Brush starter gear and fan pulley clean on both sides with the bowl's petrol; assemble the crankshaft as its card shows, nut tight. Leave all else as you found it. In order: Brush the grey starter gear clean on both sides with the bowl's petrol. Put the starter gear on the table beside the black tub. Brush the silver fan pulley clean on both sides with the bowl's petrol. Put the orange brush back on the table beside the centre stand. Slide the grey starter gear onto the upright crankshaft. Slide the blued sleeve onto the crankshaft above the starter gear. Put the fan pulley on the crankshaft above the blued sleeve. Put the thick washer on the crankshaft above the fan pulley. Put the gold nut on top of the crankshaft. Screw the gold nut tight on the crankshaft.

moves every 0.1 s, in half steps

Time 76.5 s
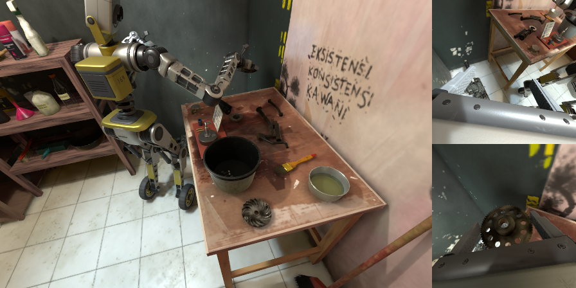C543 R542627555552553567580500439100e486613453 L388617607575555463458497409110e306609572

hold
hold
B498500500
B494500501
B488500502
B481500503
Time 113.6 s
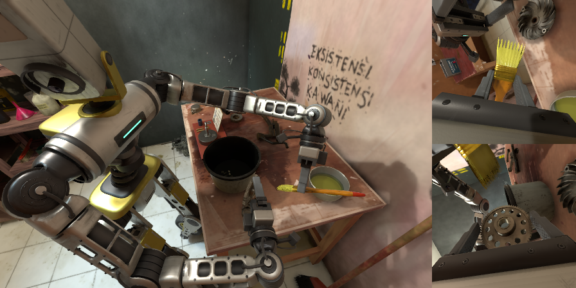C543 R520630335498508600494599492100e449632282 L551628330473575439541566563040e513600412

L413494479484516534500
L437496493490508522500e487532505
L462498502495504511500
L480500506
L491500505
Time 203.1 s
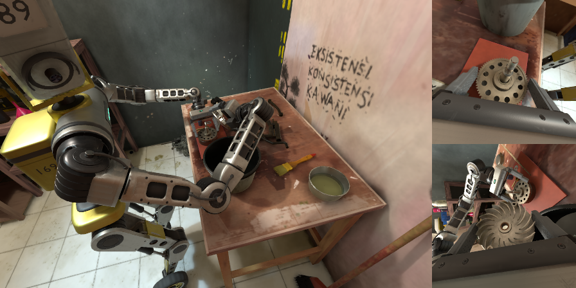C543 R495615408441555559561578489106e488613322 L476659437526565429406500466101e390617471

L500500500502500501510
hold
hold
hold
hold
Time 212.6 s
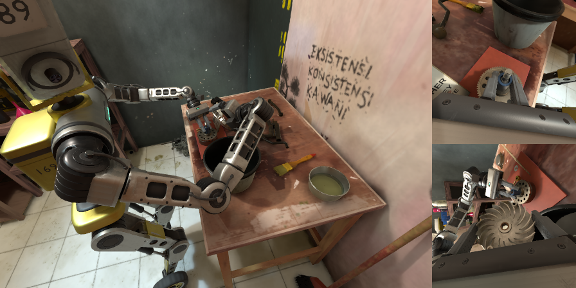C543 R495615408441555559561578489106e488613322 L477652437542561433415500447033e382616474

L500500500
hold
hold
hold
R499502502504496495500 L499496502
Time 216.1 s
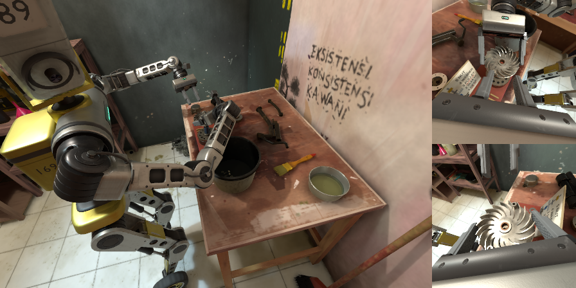C543 R473636441441555559571500571106e476619344 L464622454542561433415500447040e371600482

R500518500
R500514500
R500508500
R500504500
hold
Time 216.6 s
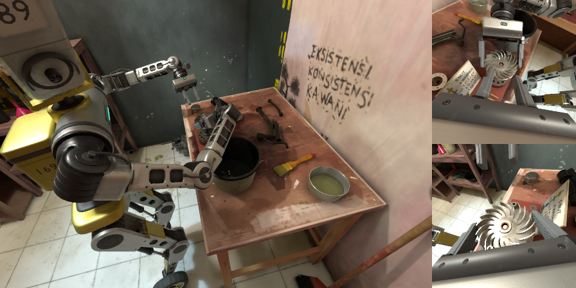C543 R473640441441555559571500571106e476620344 L464622454542561433415500447040e371600482

hold
hold
R500500500
R500506500
R502510501
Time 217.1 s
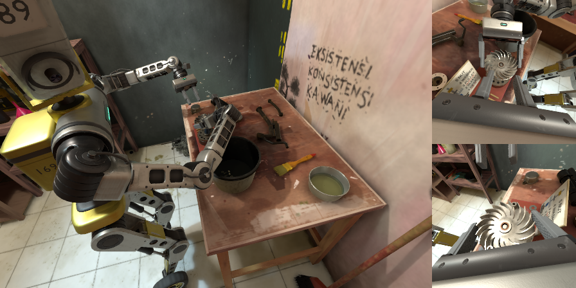C543 R473640441441555559571500571106e475620344 L464622454542561433415500447040e371600482

R502508501
R504504502
R501502503
R496500503
R497500501
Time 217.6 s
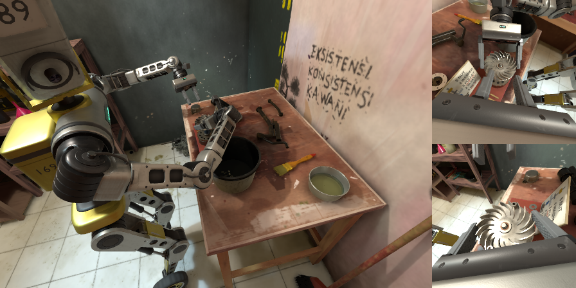C543 R474642441441555559571500571106e475620344 L464621454542561433415500447040e371600482

R499502497
R501502498
R504502500
R504506502
R502510501
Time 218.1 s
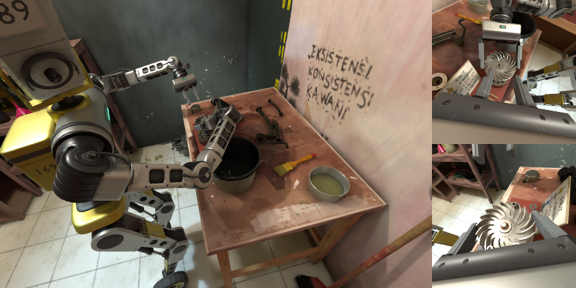C543 R474642441441555559571500571106e475620344 L464621454542561433415500447040e371600482

R499510502
R499510502
R499508502
hold
hold
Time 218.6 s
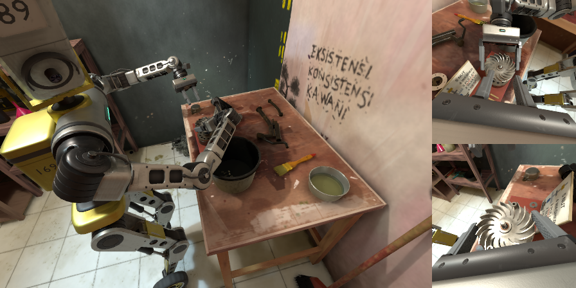C543 R474645441441555559571500571106e475621344 L464622454542561433415500447040e371600482

R499500502500502500510
hold
R500502500500500500500
hold
hold
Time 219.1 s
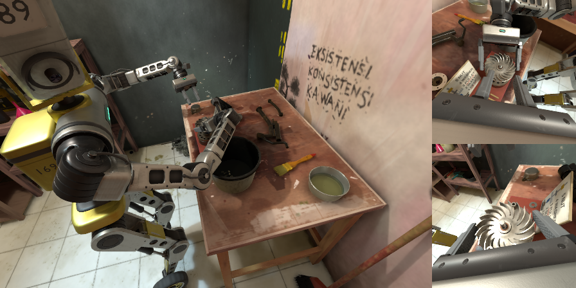C543 R474645441441555559571500570110e475621344 L464622454542561433415500447040e371600482

R502494496 L503510508500498500500
R505488494 L507526519500494500500
R509478491 L511548534500490500500
R513468486 L514568551498486499500
R518462475 L518588561498482499500
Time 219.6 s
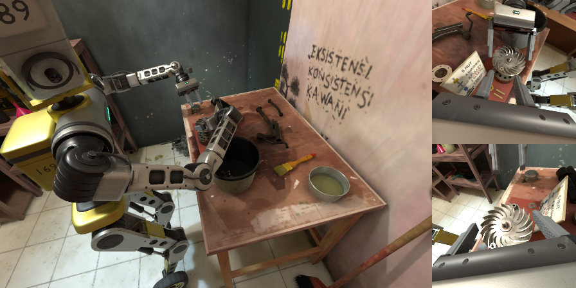C543 R475640439441555559571500570110e476620342 L466631461546561435419500442040e371603481

R521460464 L520602567498480499500
R524464445 L517606563500478500500
R522468429e514512447 L514602555501478498497
R524474416 L511584543501482498500
R524480410 L506562529500486500500
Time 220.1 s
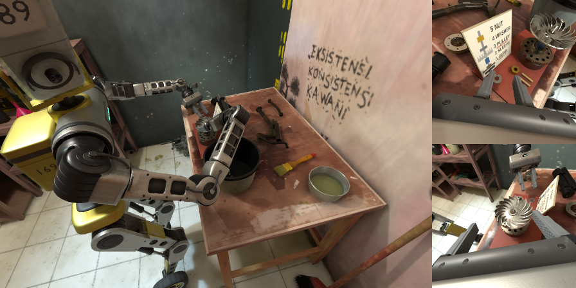C543 R481631423442555560571500570110e481622330 L470658477558559444431500428037e375612476

R524484405 L504532515
R523488405 L502514505
R523490414
R520492425
R513494449
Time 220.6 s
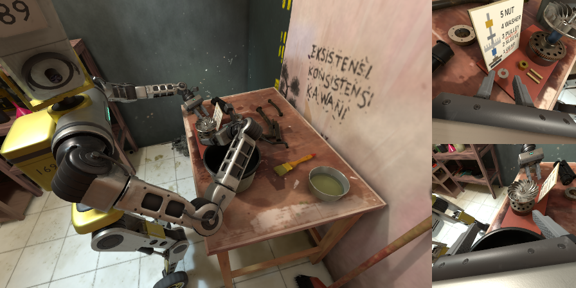C543 R488628399442555560571500570110e482623310 L471662479560559446433500426037e376614475

R508496468
hold
R502500496
hold
hold
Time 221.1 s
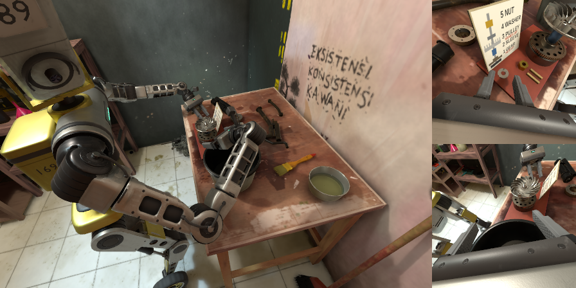C543 R489627395441555559571500570110e482622307 L471662479560559446433500426037e376614475

L501502498500492500500
L504504495500484500500
L509508491501480498500
L513512486499480497500
L518518484498486499500
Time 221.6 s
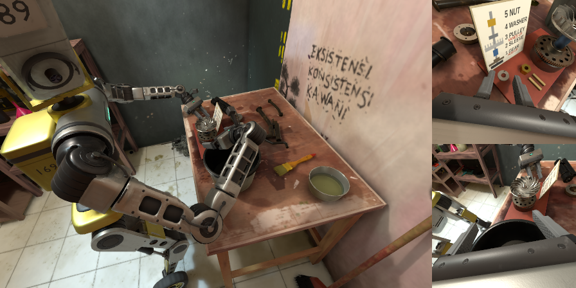C543 R489627395441555559571500570110e482622307 L473664477567559454443500418037e371615475

L520518485
L518514491
L510510493
L504504495
hold
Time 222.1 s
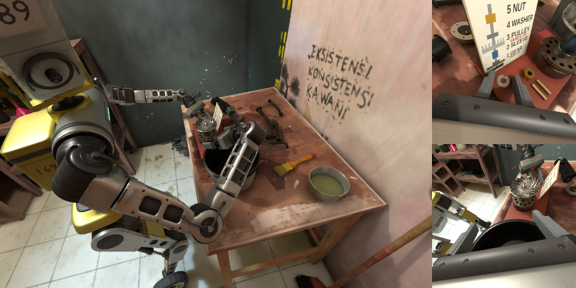C543 R489627395441555559571500570110e482622307 L476667474568559456445500416037e374617473

hold
L500500500500500500463
hold
hold
hold
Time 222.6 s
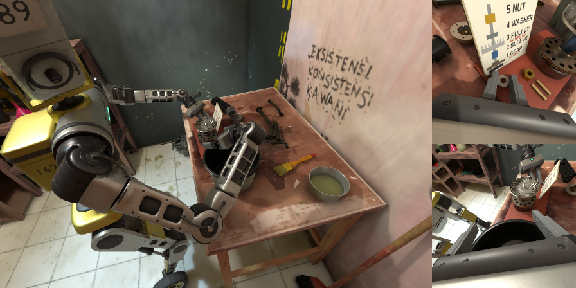C543 R489627395441555559571500570110e482622307 L476667474568559456445500416023e374617473

hold
hold
L500494500
L500482500
L501462494500502500500
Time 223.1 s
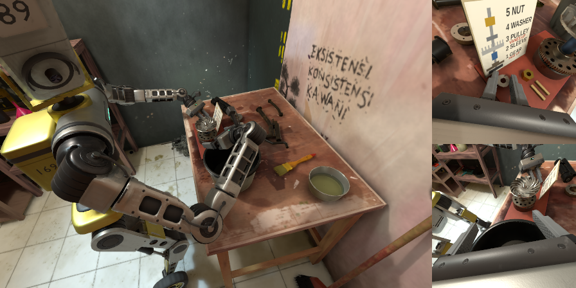C543 R489627395441555559571500570110e482622307 L476665474568559456445500416023e373616474

L499444484500506500500
L496426467500514500500
L491412447500520500500
L491406430500528500500
L488412417500534500500
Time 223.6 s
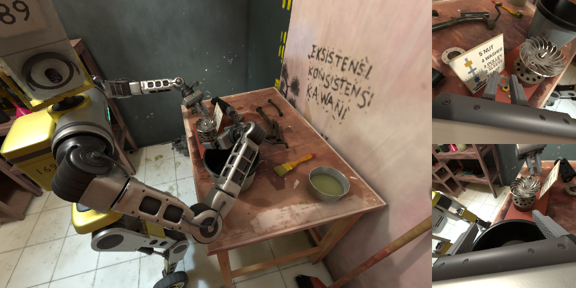C543 R489627395441555559571500570110e482622307 L475645463561559447434500425023e371609478

L487432414500534500500
L486454421500532500500
L490476440498524499500
L495492463498516499500
L498500481
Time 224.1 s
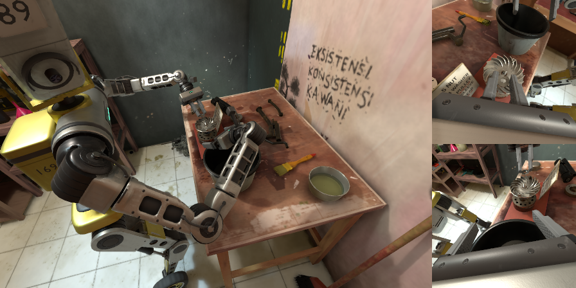C543 R489627395441555559571500570110e482622307 L472634445546559433417500444023e375607479

hold
hold
hold
L506502492
L512504484
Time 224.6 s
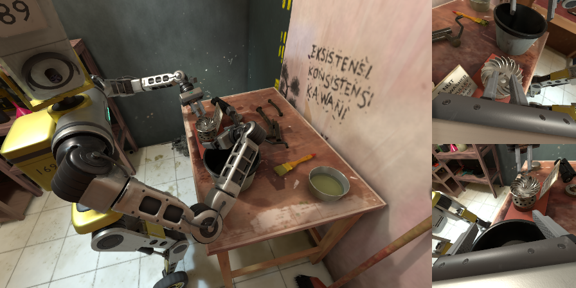C543 R489627395441555559571500570110e482622307 L472634444545559433417500444023e376608479

L519506474499500502500
L521508470
L515510478
L507510490
L501508498
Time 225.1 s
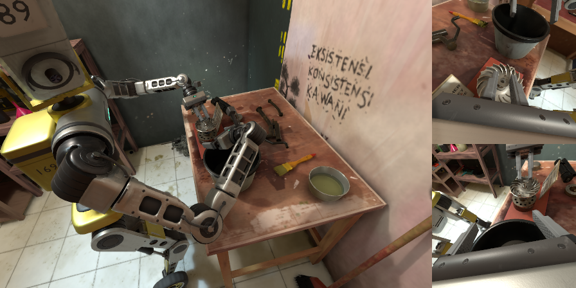C543 R489627395441555559571500570110e482622307 L476636438545559433417499444023e380610477

L500508500
hold
hold
hold
L500502500
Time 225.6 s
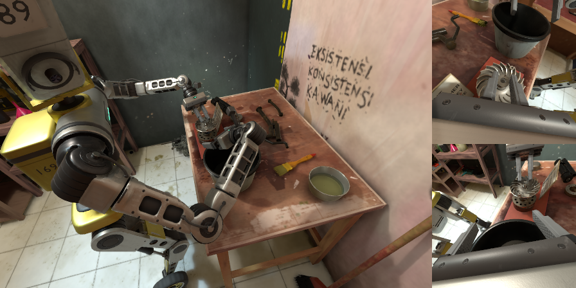C543 R489627395441555559571500570110e482622307 L476637438545559433417499444023e380611477

L500508500
L500512500
L500512500
L500510500501500498500
L500510500
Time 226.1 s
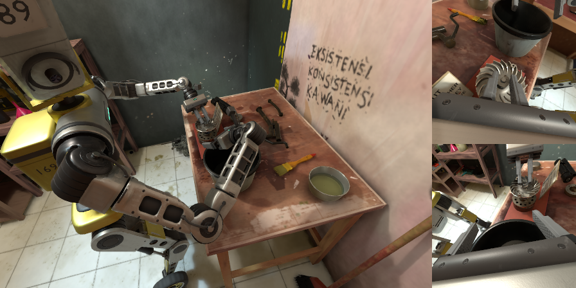C543 R489627395441555559571500570110e482622307 L476640438545559433417500444023e379612477

L500510500
L500512500
L500512500
L500508500
hold
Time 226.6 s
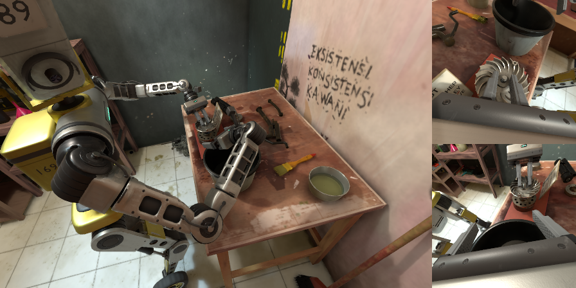C543 R489627395441555559571500570110e482622307 L476643438545559433417500444023e379613476

hold
L500502500500500500510
hold
hold
hold
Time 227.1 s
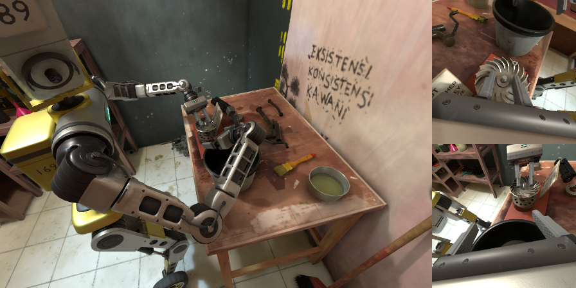C543 R489627395441555559571500570110e482622307 L476643438545558433417500444033e379613476

hold
hold
L498498504
L496492505
L494480508
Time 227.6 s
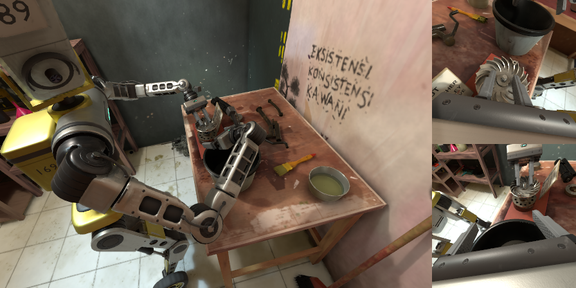C543 R489627395441555559571500570110e482622307 L476642438545559433417500444033e379612476

L491472514
L487470523500498500500
L484474530500494500500
L481492546501484503500
L477516558501472503500
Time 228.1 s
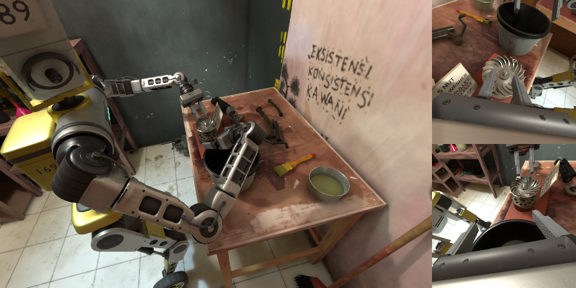C543 R489627395441555559571500570110e482622307 L472636446549559436420500439033e373608479

L476544566502458501500
L477566569502450501500
L483574560500450500500
L487570547500456500497
L491552529500470500500
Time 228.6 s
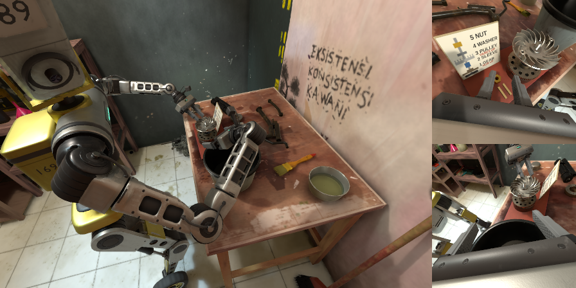C543 R489627395441555559571500570110e482622307 L467652462570560461452500412030e358604478

L495532515502482501500
L499516506
L499506502500498500500
L500500500
hold
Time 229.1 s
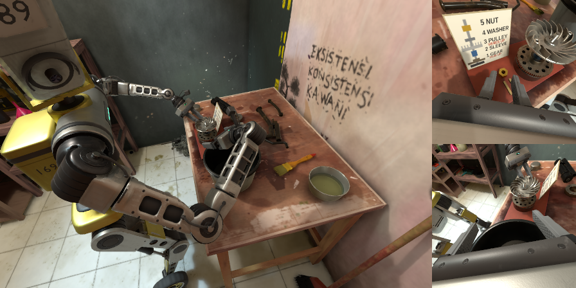C543 R489627395441555559571500570110e482622307 L466657464573560467459500409030e357604478

hold
hold
L505508498
L511518494
L520530490
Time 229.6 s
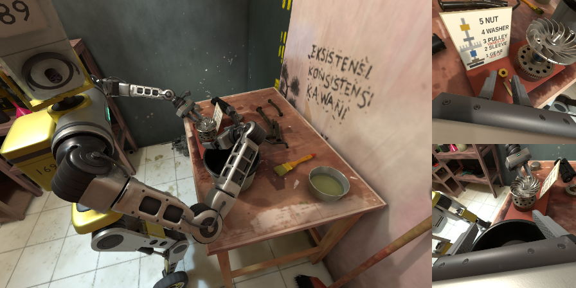C543 R489627395441555559571500570110e482622307 L467658464573560467459500409030e358606477

L526534488
L528532487
L526526488
L520518490
L513512495
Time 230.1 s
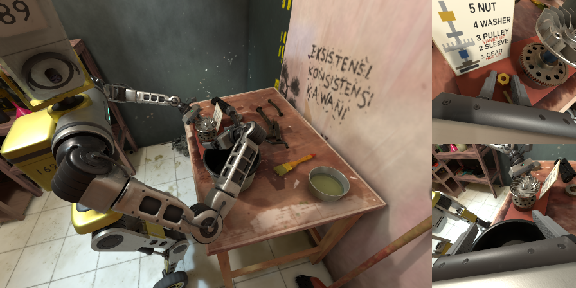C543 R489627395441555559571500570110e482622307 L474666460573560467459500409030e365614475

hold
L500502500
L500500500500500500470
hold
hold
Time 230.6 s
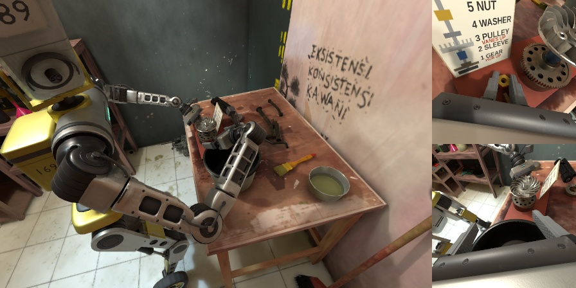C543 R489627395441555559571500570110e482622307 L475667460573560467459500409021e365614474

hold
hold
hold
L500494500
L498486499
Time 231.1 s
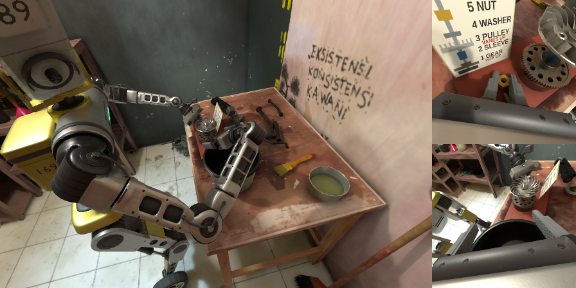C543 R489627395441555559571500570110e482622307 L475666460573560467459500409021e365614474

L496472498500502500500
L488458497500504500500
L476442491500508500500
L461432484500514500500
L450426474499524502500
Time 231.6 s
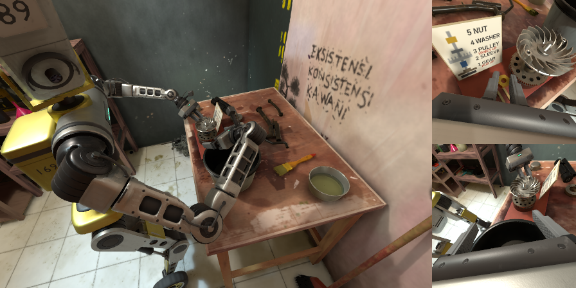C543 R489627395441555559571500570110e482622307 L469654458571561463454500411021e360606478

L453422465499532502500
L476428456500540500500
L505436452500544500500
L530454454498540499500
L542472462498532499500
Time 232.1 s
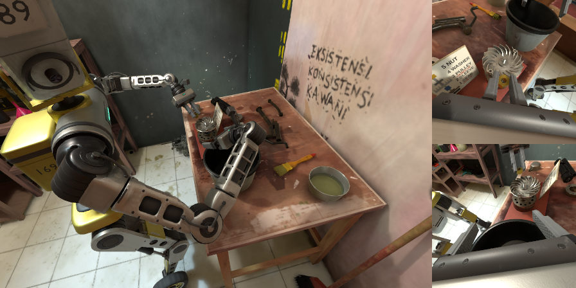C543 R489627395441555559571500570110e482622307 L466636447553561441426500432021e365603480

L537486473498522499500
L526494486500512500500
L513500495
hold
L500500500500500500500
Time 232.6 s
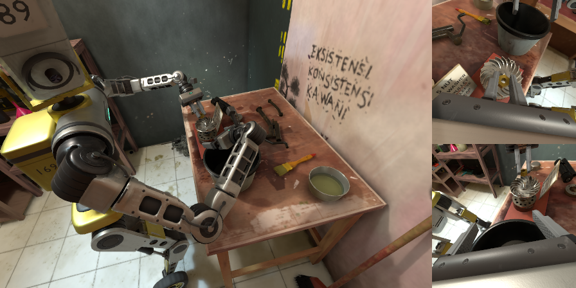C543 R489627395441555559571500570110e482622307 L472634443547560436419500441021e375607479

hold
L501500498
L506502492
L512502484
L518502475
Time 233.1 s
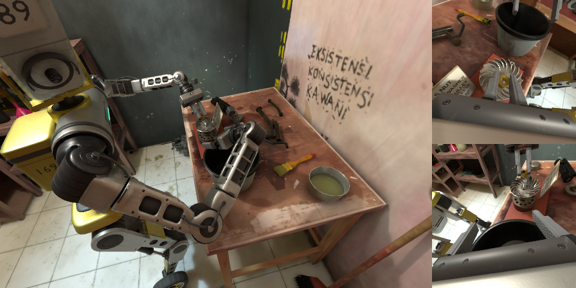C543 R489627395441555559571500570110e482622307 L473635441547560435419499441021e376608479

L522502473499500497500
L516504481
L507508490
L502508496
L500508500
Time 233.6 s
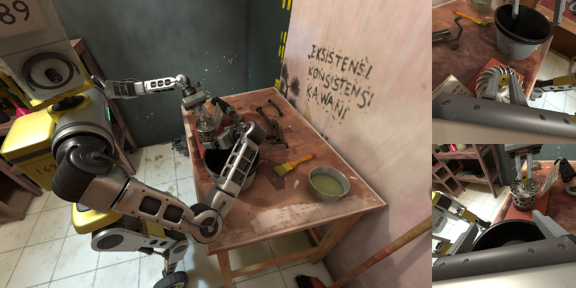C543 R489627395441555559571500570110e482622307 L477636437547560435419500441021e379610477

hold
hold
hold
L500502500
L500508500502500501500
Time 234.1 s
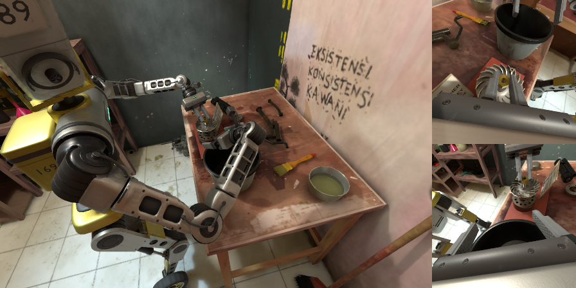C543 R489627395441555559571500570110e482622307 L477637437547560435419500441021e379611477

L502512501
L502510501
L500510500
L500510500
L500508500
